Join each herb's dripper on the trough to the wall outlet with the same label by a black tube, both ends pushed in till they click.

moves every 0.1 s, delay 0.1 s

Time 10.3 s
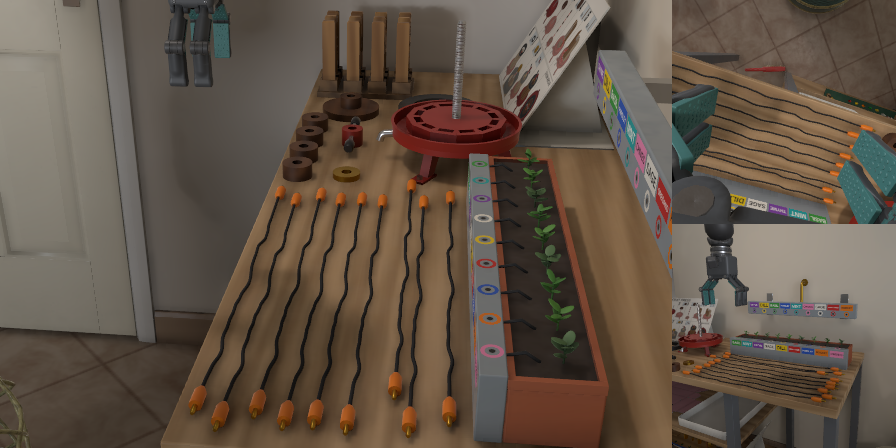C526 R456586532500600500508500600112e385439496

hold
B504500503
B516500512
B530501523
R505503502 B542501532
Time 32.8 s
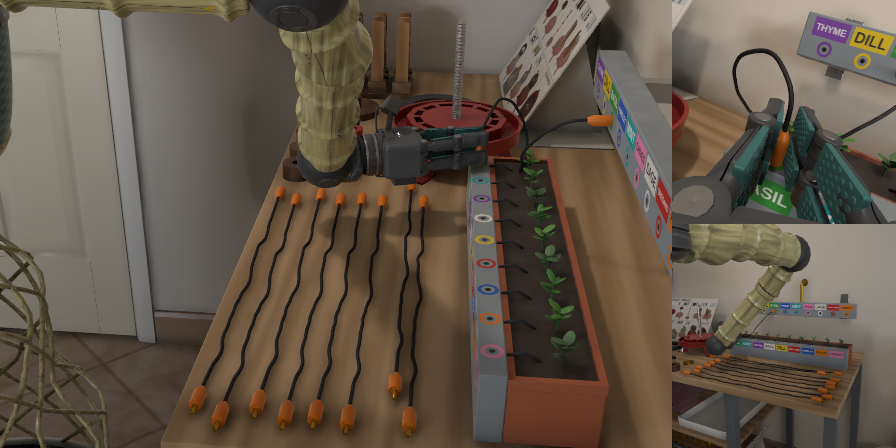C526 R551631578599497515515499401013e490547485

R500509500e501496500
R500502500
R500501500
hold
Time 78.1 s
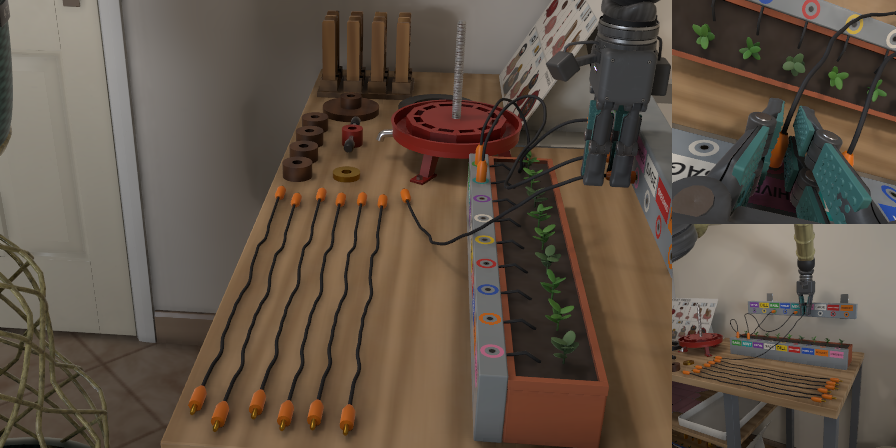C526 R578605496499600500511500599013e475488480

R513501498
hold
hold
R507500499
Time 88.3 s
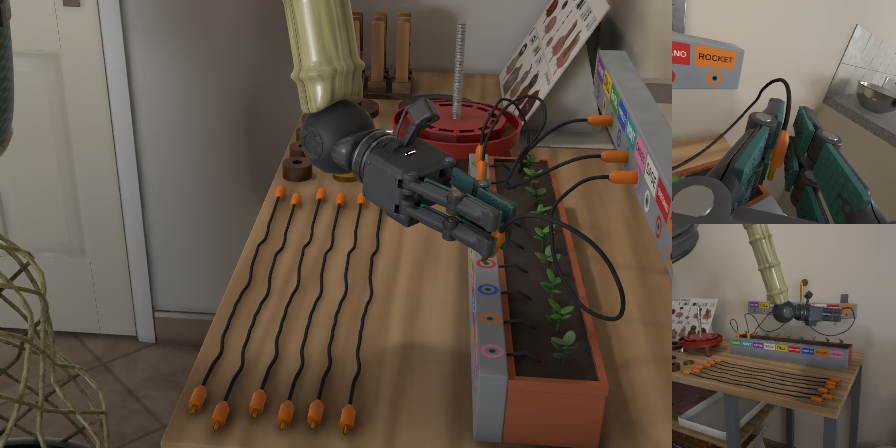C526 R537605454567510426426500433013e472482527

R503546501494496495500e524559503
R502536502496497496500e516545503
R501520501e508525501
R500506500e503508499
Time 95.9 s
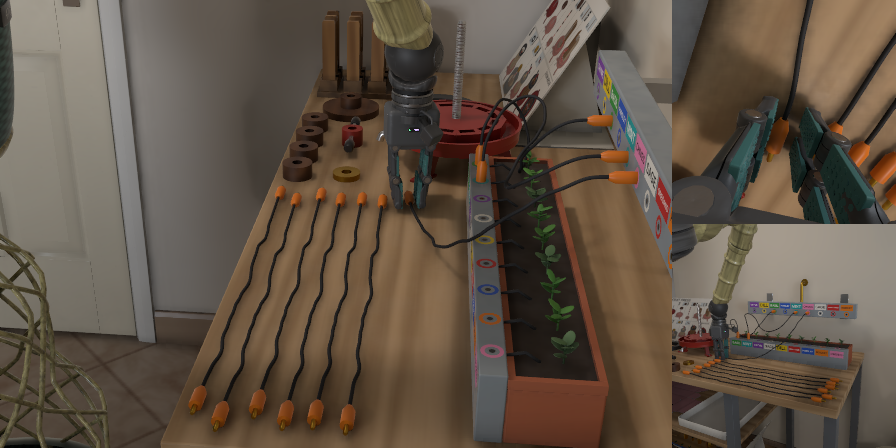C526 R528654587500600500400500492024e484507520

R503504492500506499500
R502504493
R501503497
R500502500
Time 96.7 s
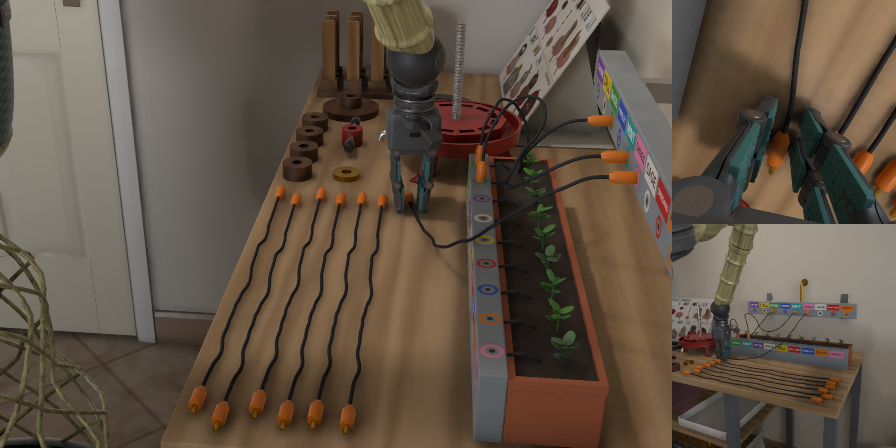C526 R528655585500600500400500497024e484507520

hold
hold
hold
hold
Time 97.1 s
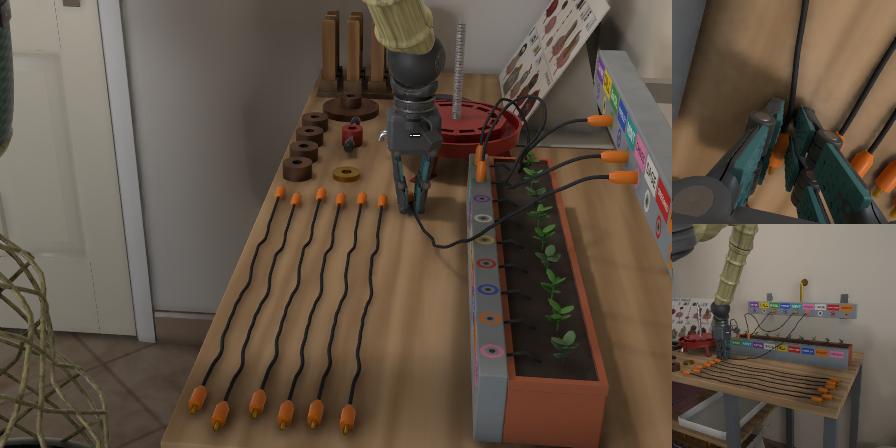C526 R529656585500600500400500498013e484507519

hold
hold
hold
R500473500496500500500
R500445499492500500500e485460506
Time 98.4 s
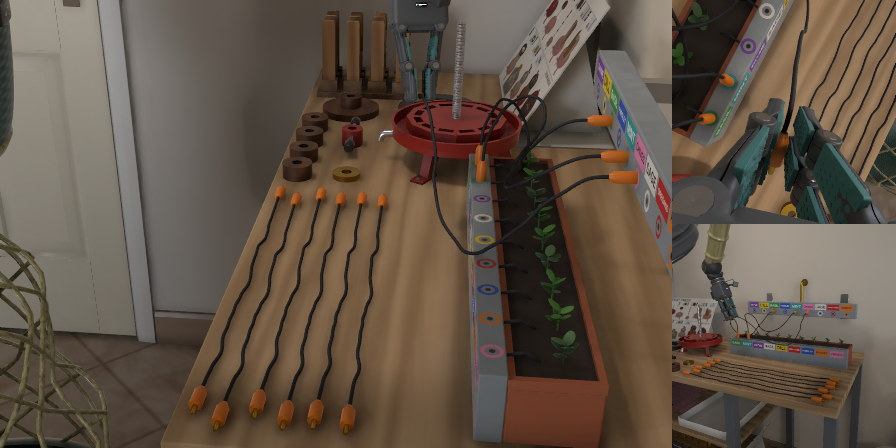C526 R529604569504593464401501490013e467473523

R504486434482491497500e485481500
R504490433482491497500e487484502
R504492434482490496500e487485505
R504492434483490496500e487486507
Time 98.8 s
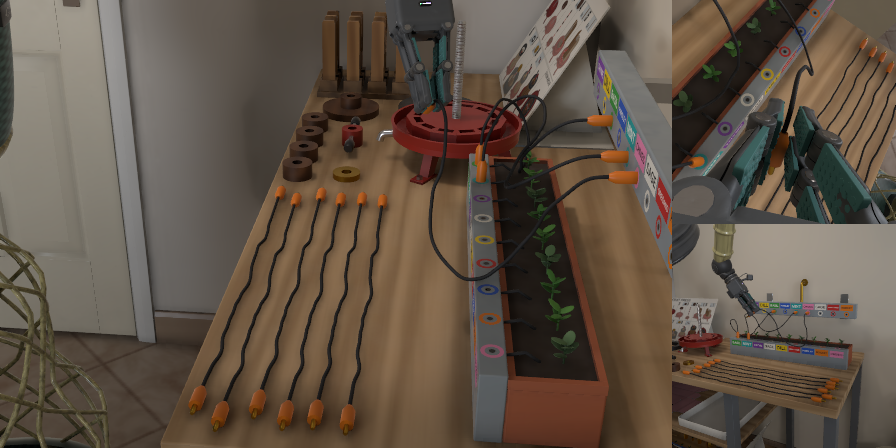C526 R531599541514581443403500476013e460465521

R503491433483490495500e487488509
R503491434484490494500e488490510
R503492434484490494500e491494513
R504492434484490493500e493497516
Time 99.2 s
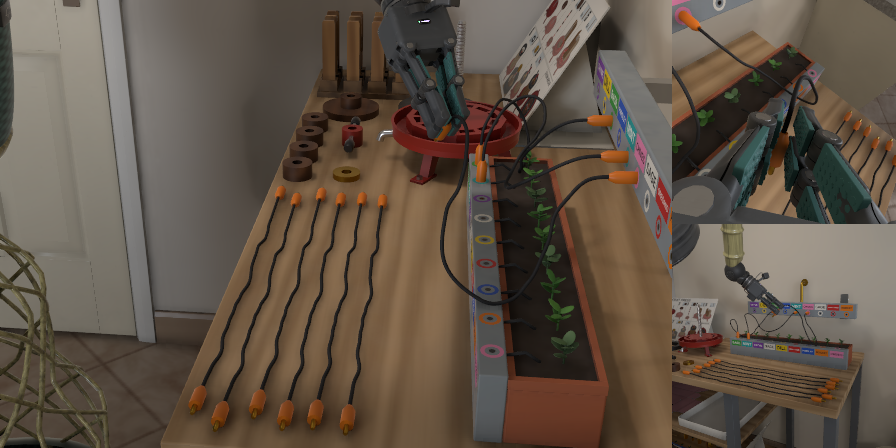C526 R532595512529564429407500462013e455459524

R504492434484490492500e497501516
R504492435484490492500e501506514
R503492434485490492500e506510510
R504494435485490491500e512515505
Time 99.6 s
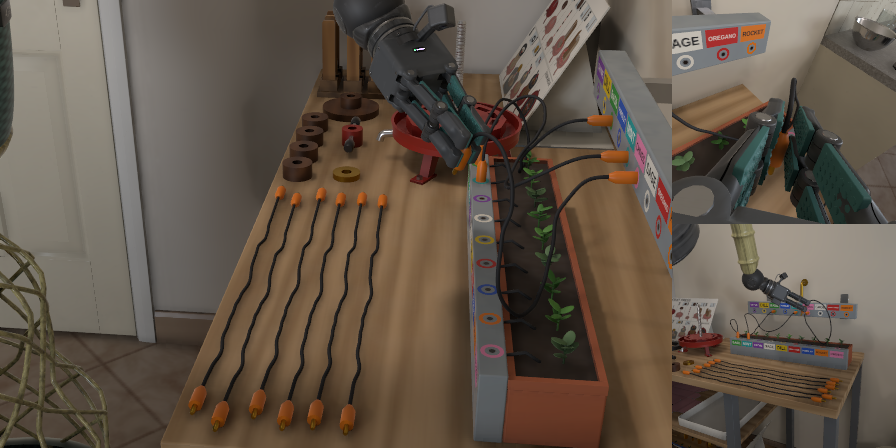C526 R534592484546543422414500449013e454459529

R504502438485490490500e522526499
R505514443485490489500e533539494
R505528457487490490500e539551494
R506541474489491491500e540560498
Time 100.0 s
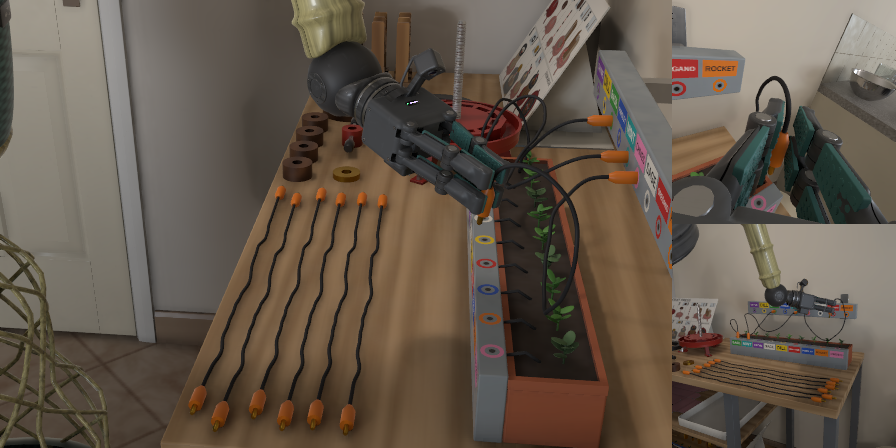C526 R536595458561519423422500438013e463470528

R505550488491493492500e538568501
R504553497493495494500e533569501
R503547501495496495500e525560501
R502536501496496496500
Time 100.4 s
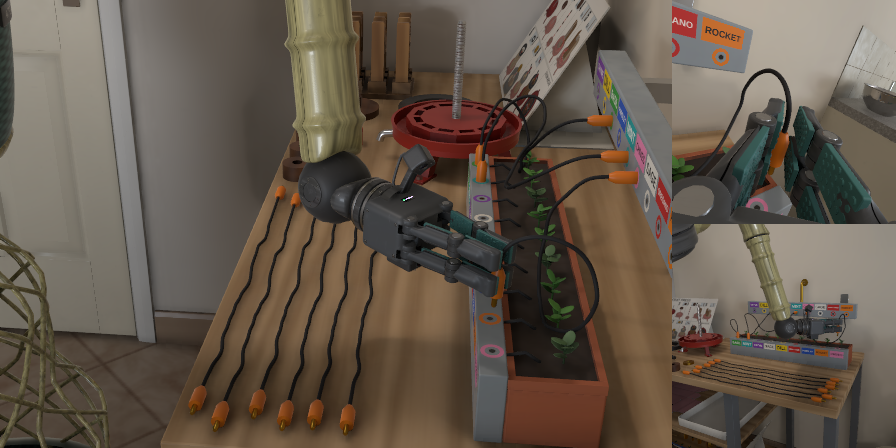C526 R538616453569504428428500431013e478496528

R501520501
hold
R499499501500500500500
hold
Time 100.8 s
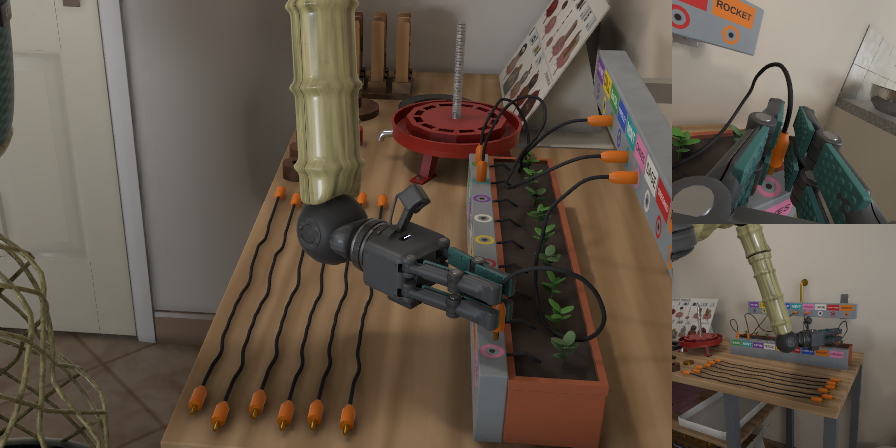C526 R539623454571500430430500429013e483509528

R500500500
R500501500
R499505499
R499510499
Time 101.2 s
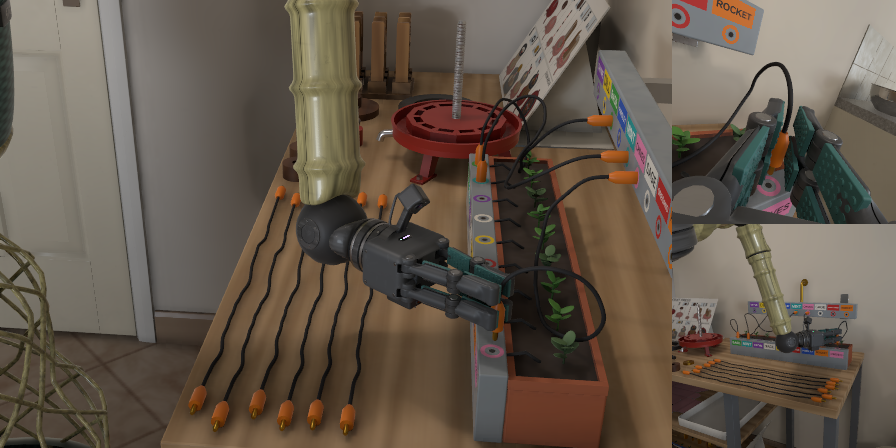C526 R539624454571500430430500429013e483509528

R499510499
R499507500
R500505501
R500506501
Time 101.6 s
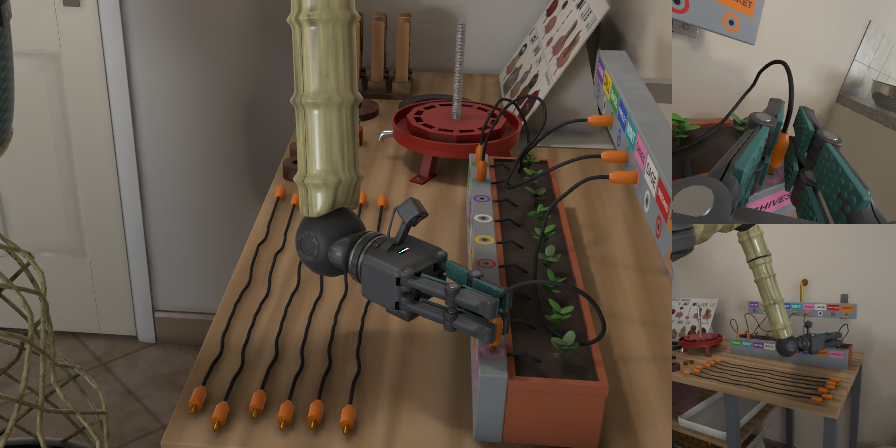C526 R538628453571500430430500429013e484513528

hold
R500504500
hold
hold
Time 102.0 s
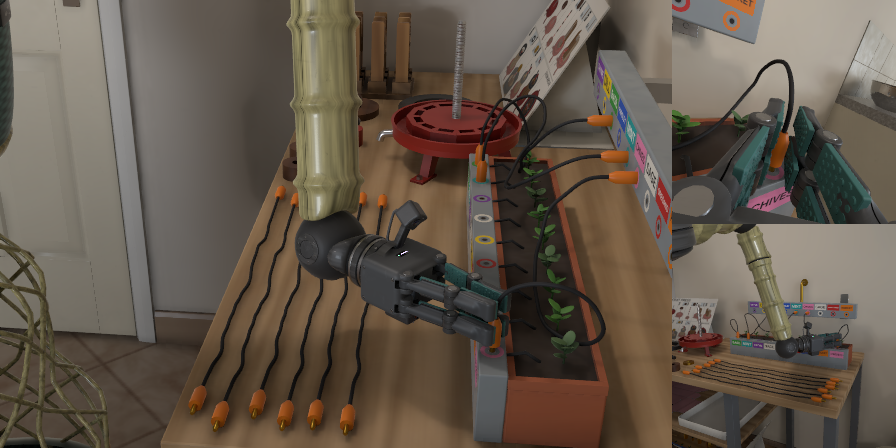C526 R538628453571499430430500429013e484515528

hold
R501506500
R501510500
R501514500e503509496
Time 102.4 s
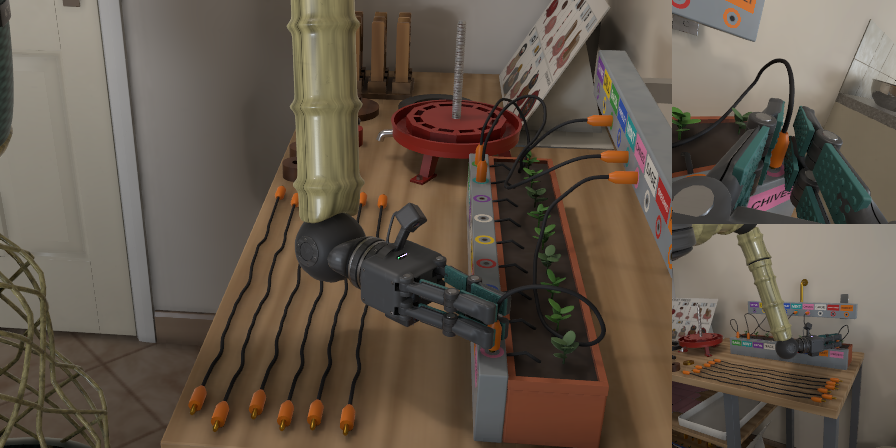C526 R538629453571499430430500429013e484515528

R501518500e504512494
R501519500
R501518500
hold
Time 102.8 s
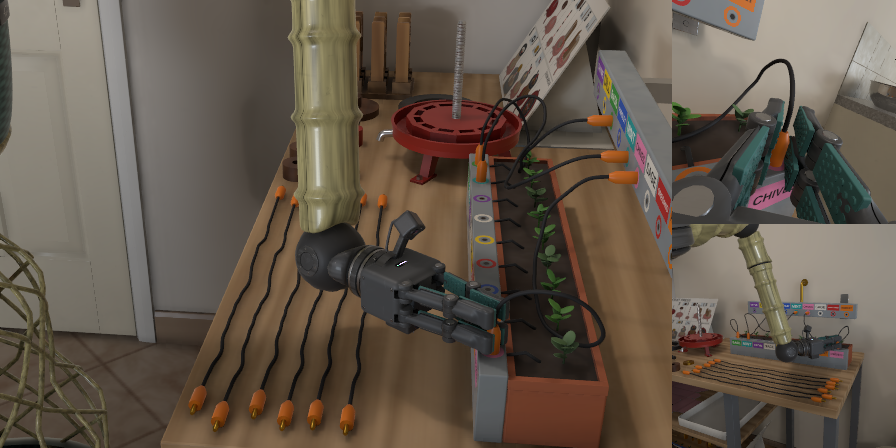C526 R538631453571496430429500429013e485519528

R501515500
R501507500
R501500500
R501499500
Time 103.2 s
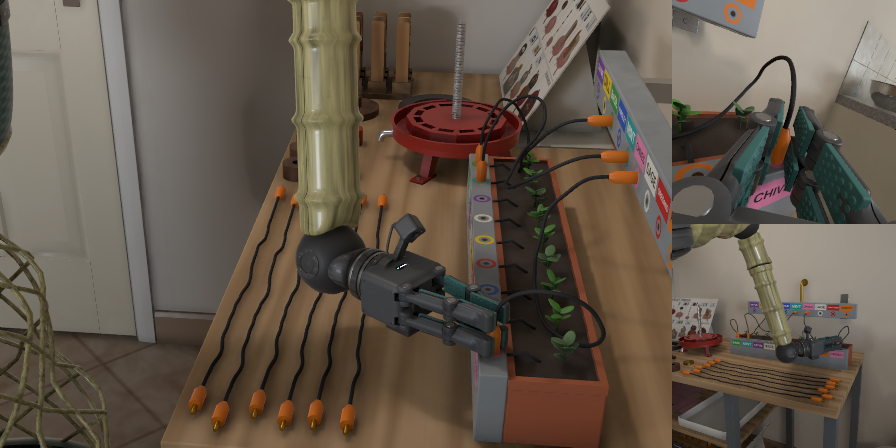C526 R538632453571497430430500429013e485519528

hold
R500499501
hold
R500499501501500500513
hold
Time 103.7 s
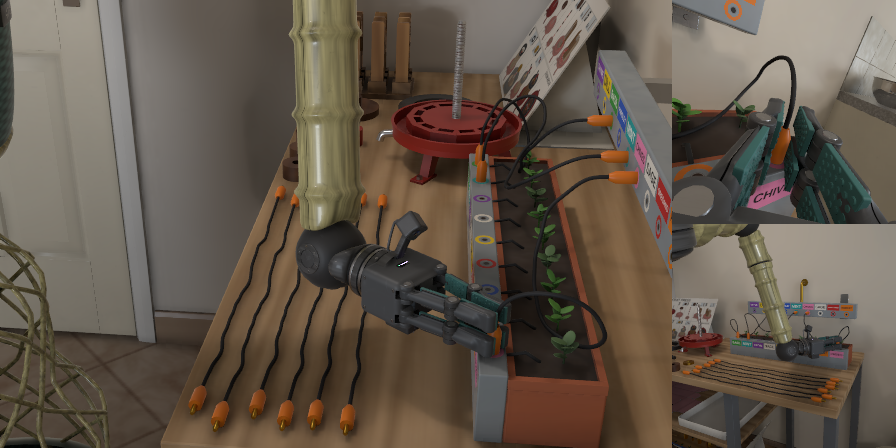C526 R538632453571499430430500429013e485517528

hold
hold
R498500501
R491499508
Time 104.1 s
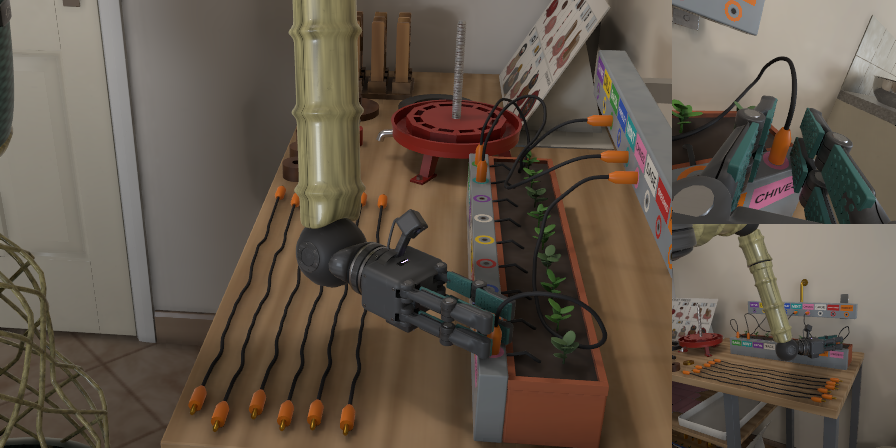C526 R539631453571500430430500429026e485517528

R484496516
R478487522503500504500e490473511
R477477523507501508503e484451505
R482471517510502510500e479438496
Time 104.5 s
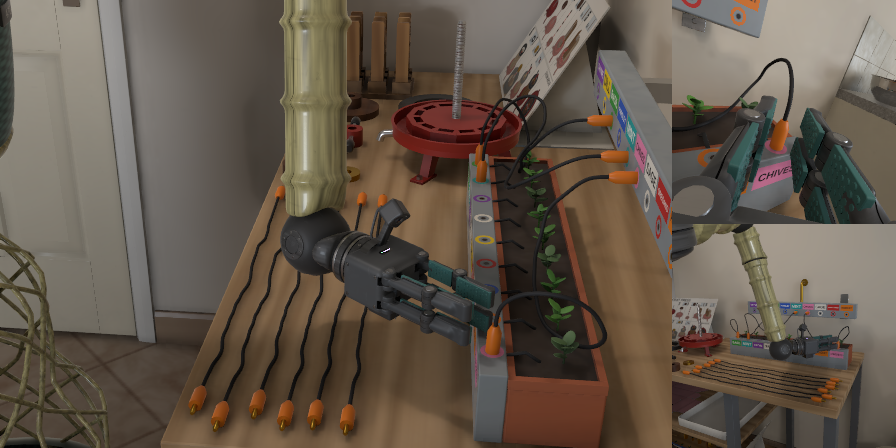C526 R533629459571503430430500429026e483512531

R490469509512502512503
R494469506512503513500
R495468508512504514500
R493472517513507515500
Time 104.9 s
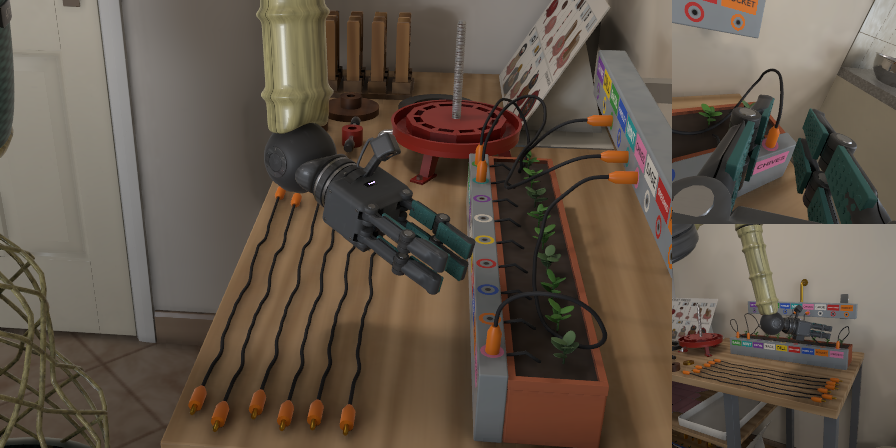C526 R527616465567526430428499431031e472485528

R494475526513509515503e464448495
R496484533512509513500
R498492535511510511500
R498498538510511509500e487487505
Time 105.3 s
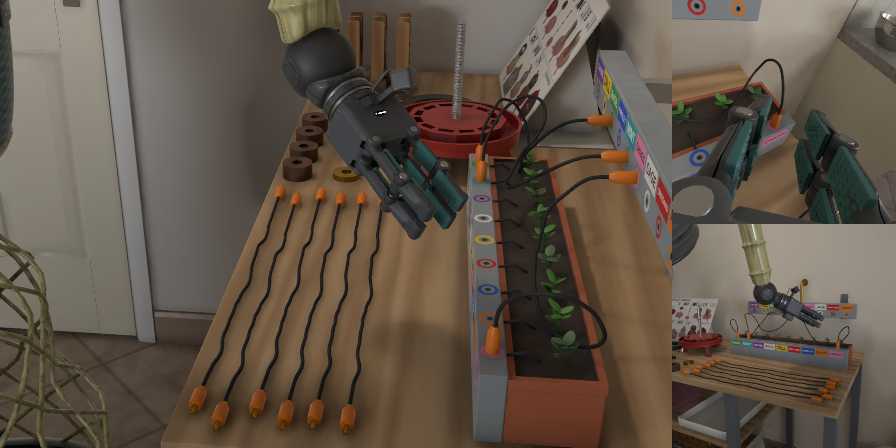C526 R524606475551551431421496439034e458463526

R498499541509511508503e493490495
R497501547511511508500e498493484
R498502553513512508500e502496475
R498502558514514508500e506500471
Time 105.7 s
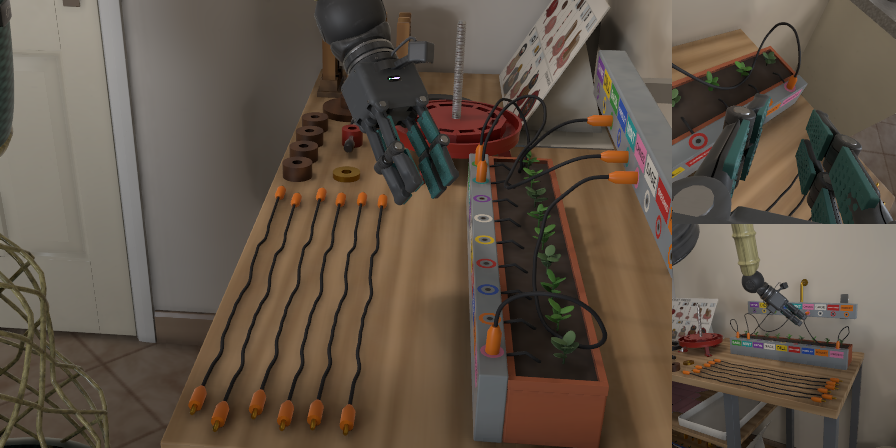C526 R523606493533566433413494451037e454458525

R497502563516514508503e509504471
R497501565517514507500e511506474
R497501566518514505500e512509477
R497502565518514503500e511510482
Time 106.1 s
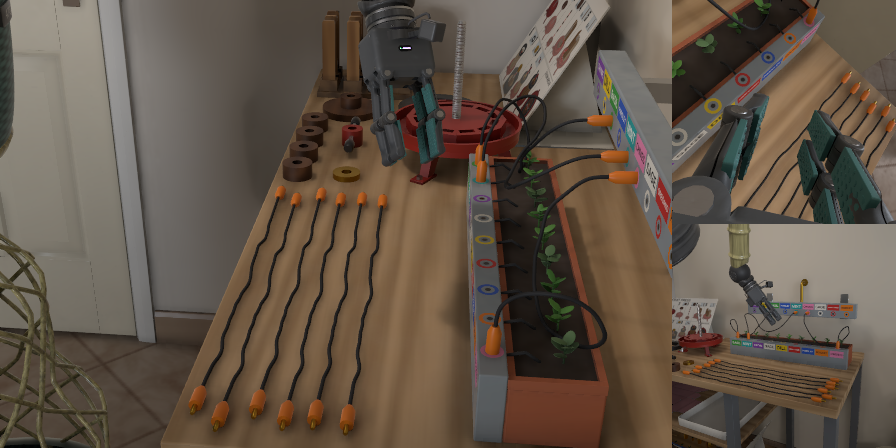C526 R522606520513583445406493468040e457459515

R497503564519514502504e511511486
R497503565519514501500e510512490
R498506565519514500500e511514494
R497516563518514499500e514518500
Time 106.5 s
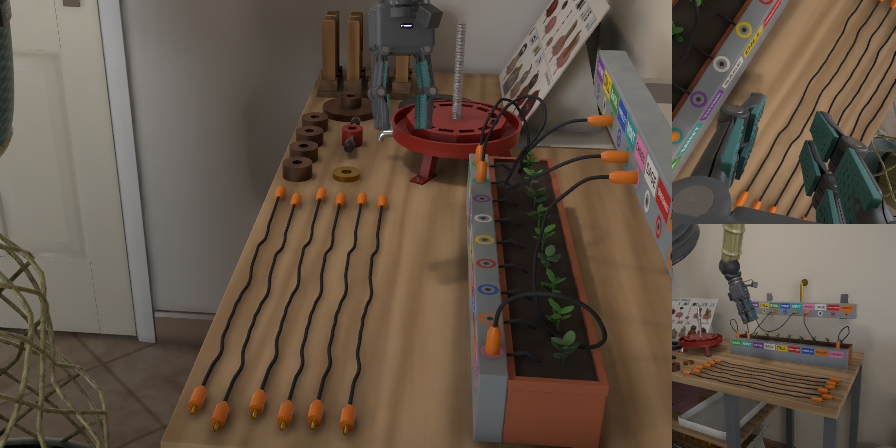C526 R521606548502595468401497486044e461463510

R498526558516513499500e517522506
R498539549514511499500e520529512
R499548540512509499503e520533514
R499547528509507499500e518531514
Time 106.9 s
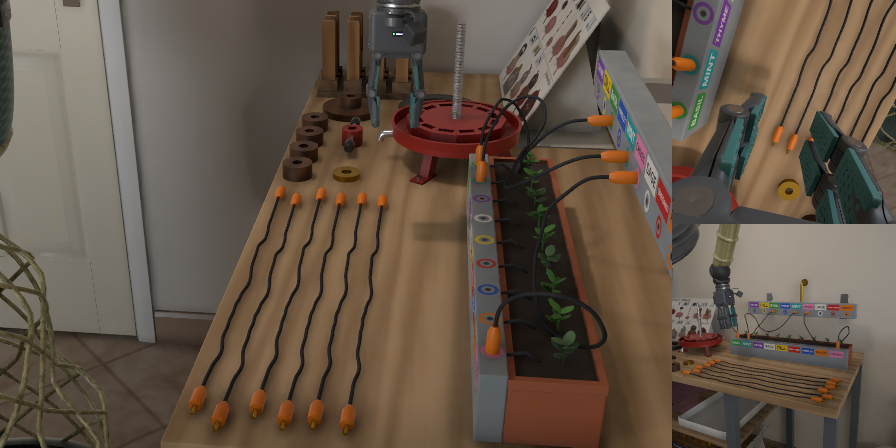C526 R520617572499600490400499504044e468473514

R499538517506505499500e514525511
R499522508
R499509502
hold
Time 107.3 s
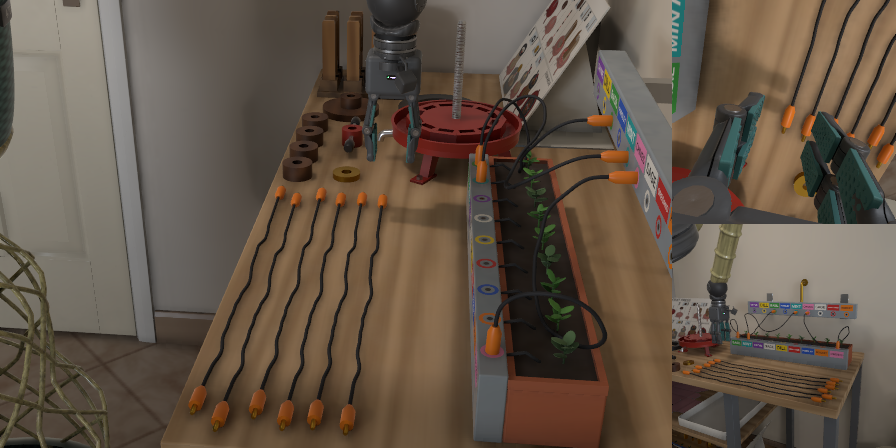C526 R520632581500600499401500511047e473483519

hold
hold
hold
R496516500500500500483
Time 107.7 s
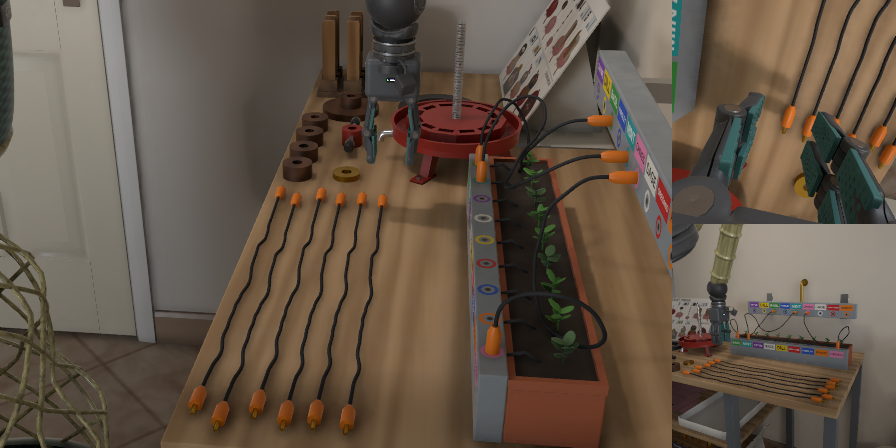C526 R520633581500600500401500511047e473483519

R493533501500500500474
R493541502
R496538501
R497527500
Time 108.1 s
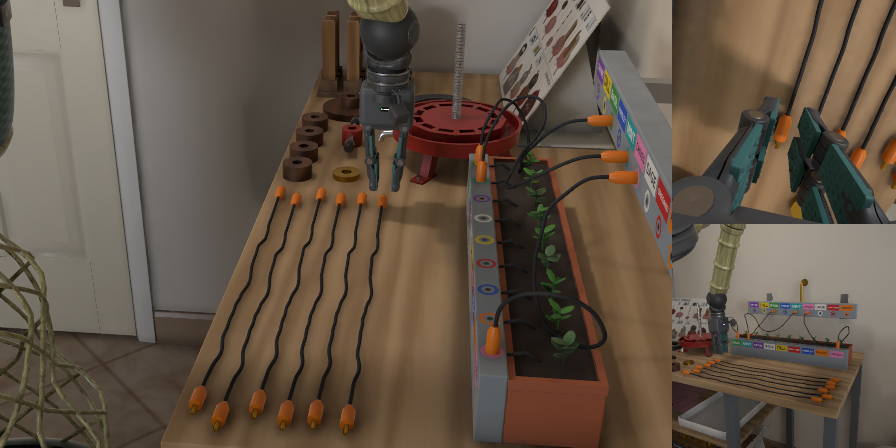C526 R518646582500600500401500511021e476490523

R498516500
R500509499
R500508500
R500507500
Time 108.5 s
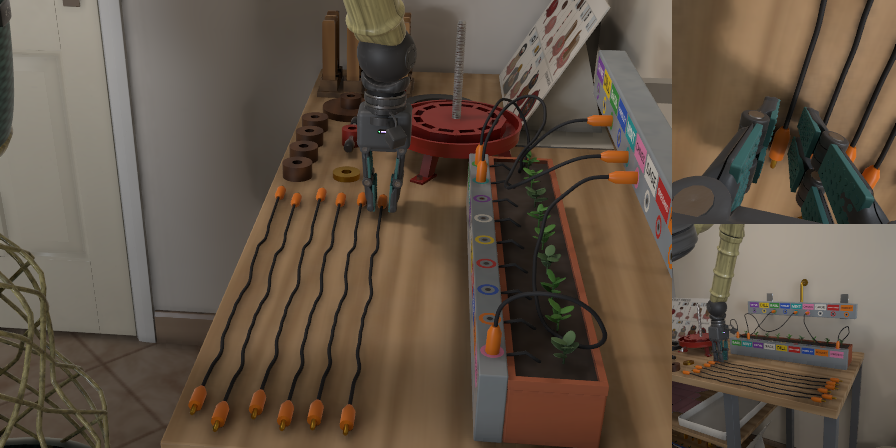C526 R517653581500600500401500511021e478496527

R500506500
R500504500
R500503501
hold
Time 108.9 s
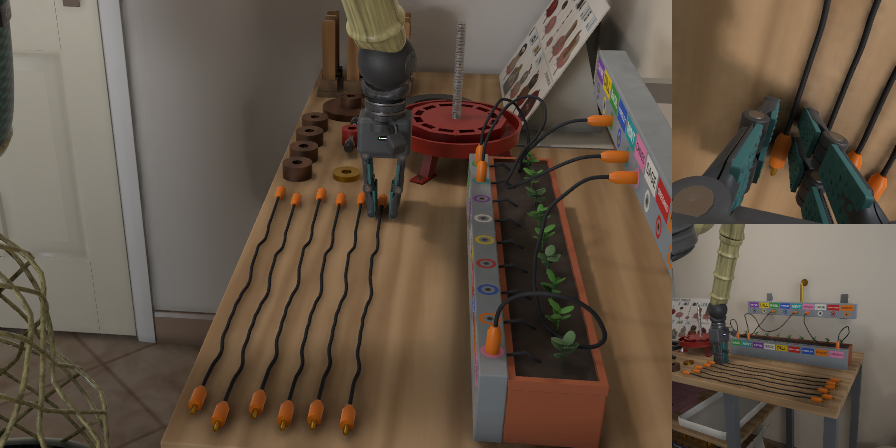C526 R517655581500600500401500511021e479497527

R500502501501500500490
R500502501500500500490
R499502500500500500482
hold
hold
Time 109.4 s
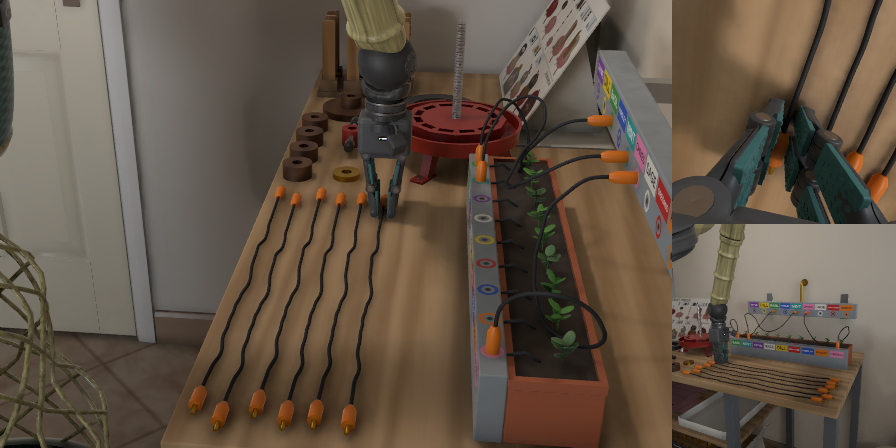C526 R517656581500600501401500511013e479498527

hold
R503486500499504501500
R508469499499508501500
R513451499500512500500e490471484
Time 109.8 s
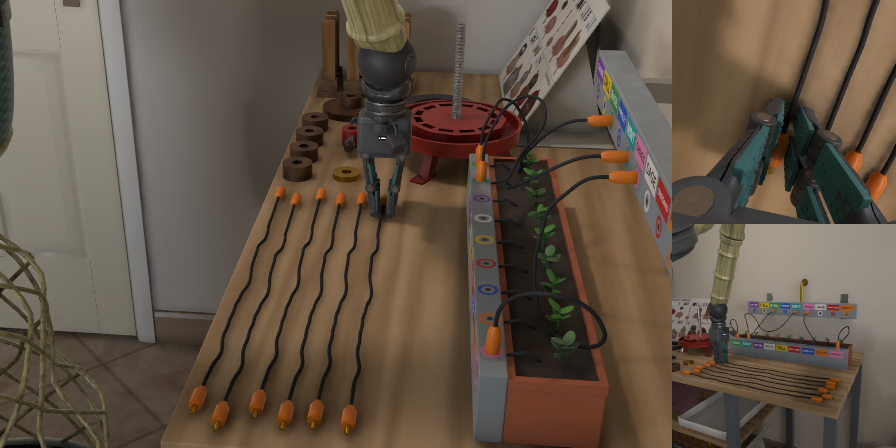C526 R518654581500600500401500514013e478496527

R515441498500515500500
R519437498500517500500
R520438499500519500500
R523440498499522500500
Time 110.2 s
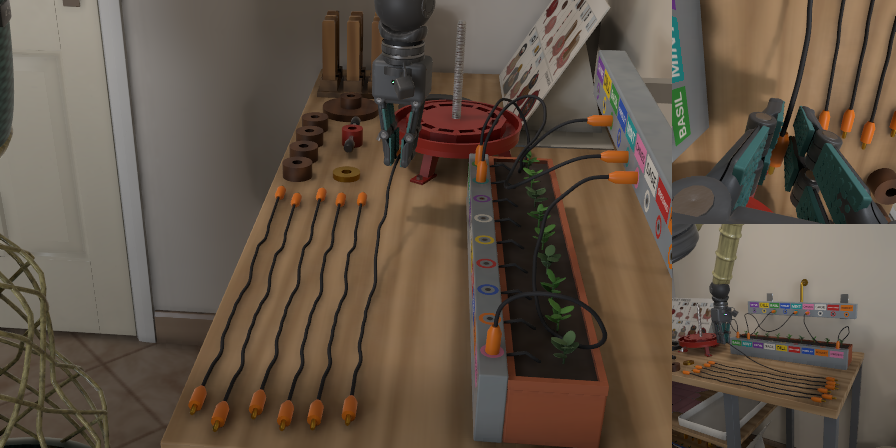C526 R524630581500600501406500534013e472482521

R527443497499525501500e486477495
R531450498500529501500e490485499
R535460497500533500500e493492506
R536474497500534500500
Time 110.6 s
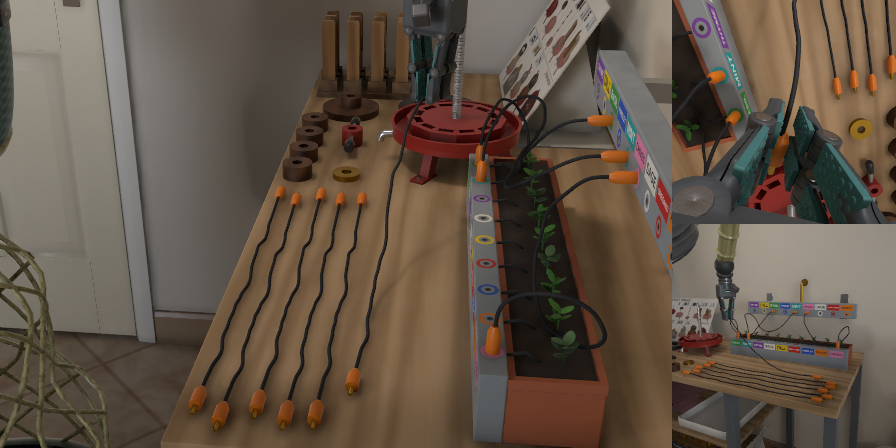C526 R536605580499600500425499566013e466471519

R536484497500534500500
R538490497499534500500
R539495497499533499500
R547505496500530499500
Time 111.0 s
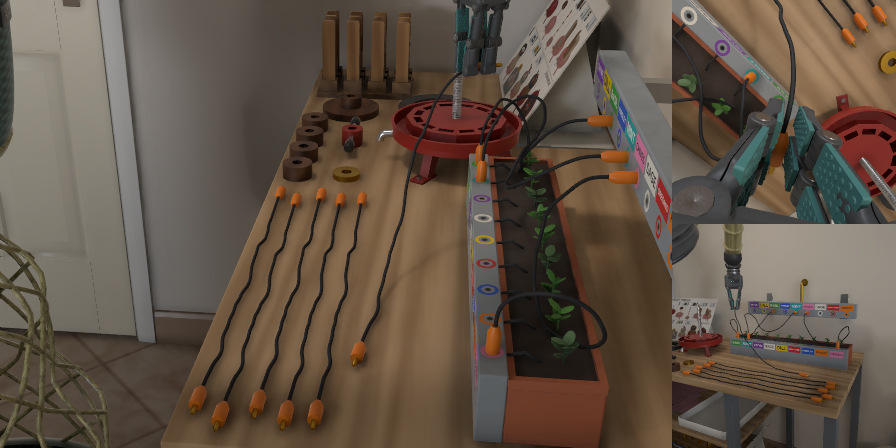C526 R552597578499600500468499595013e466474525

R553513495500526499500
R549519495500518499500
R538518497500510499500
R525513498500505499500
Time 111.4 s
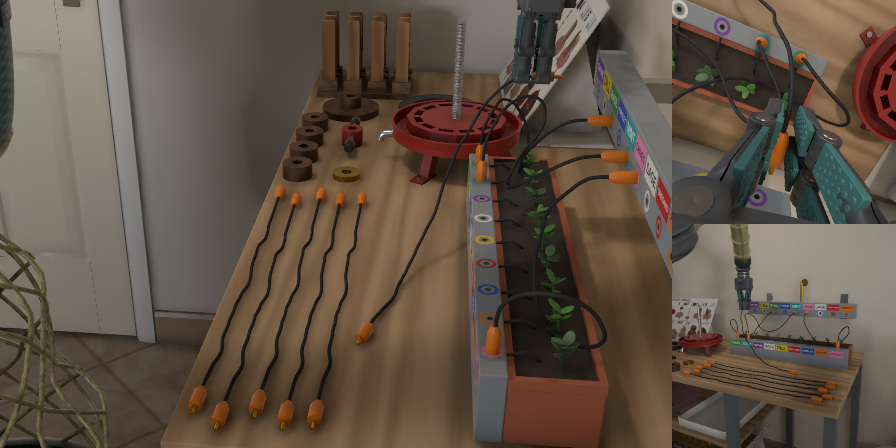C526 R573601576499600501506499600013e475490531

R515508498500503499500
R507504499
hold
hold
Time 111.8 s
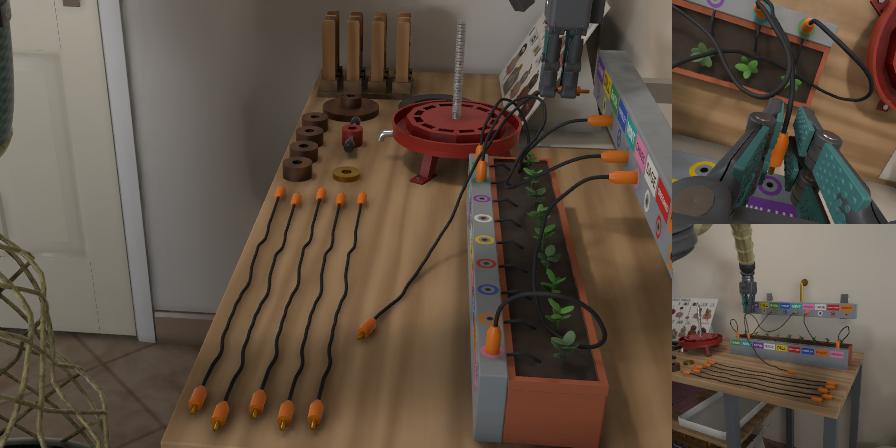C526 R580605575499600501512499599013e479500532

hold
hold
R505500501499500499500
R509500501
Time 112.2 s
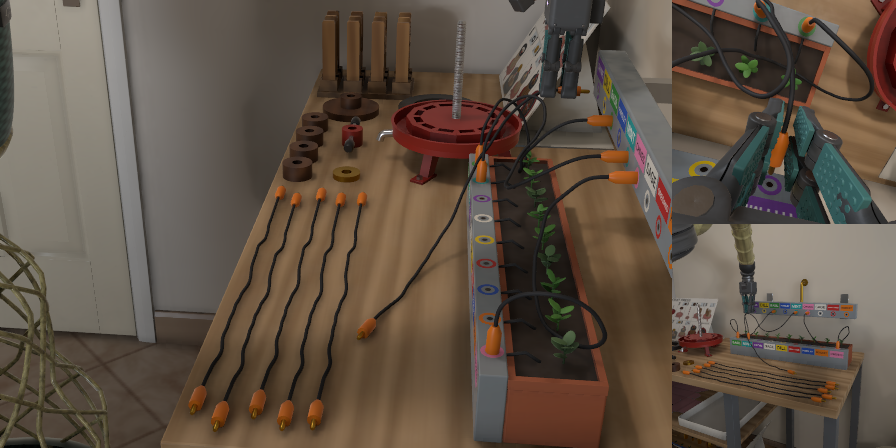C526 R580605576499600501511499599013e478500532

R508500501
R506500500
R506500500
R507499500
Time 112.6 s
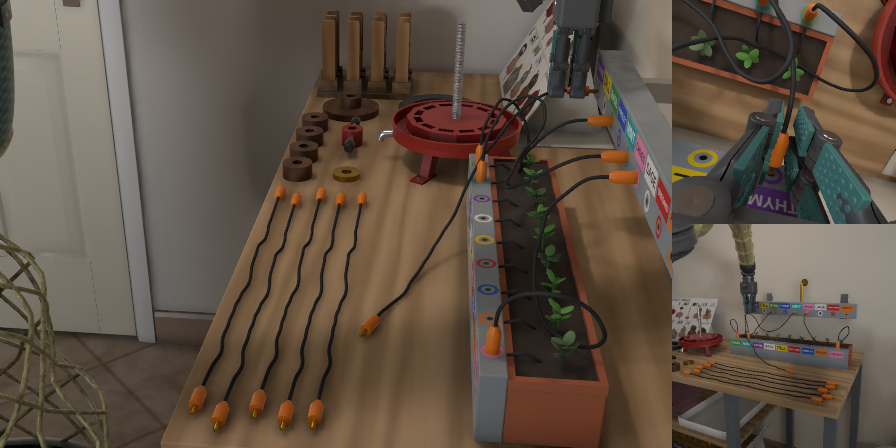C526 R584605576500600500512500599013e480504534

hold
R504500499500499499500
hold
hold
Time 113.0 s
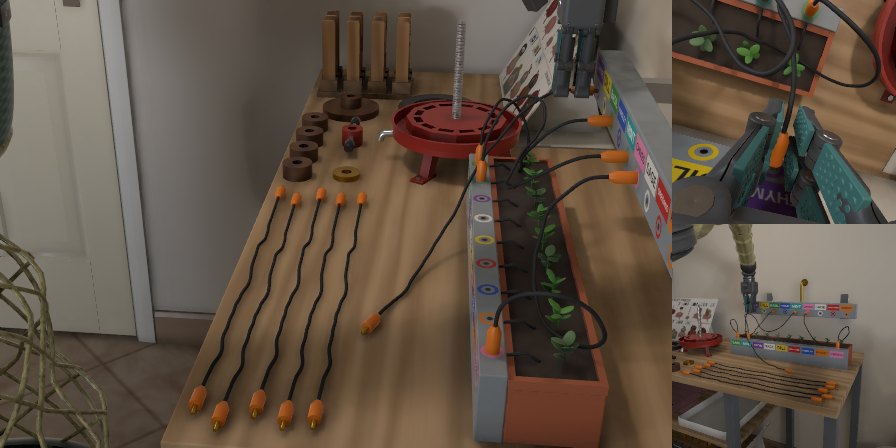C526 R585605576500600500511500599013e480506534

R505500499
R509500499
R512500499
R515500498
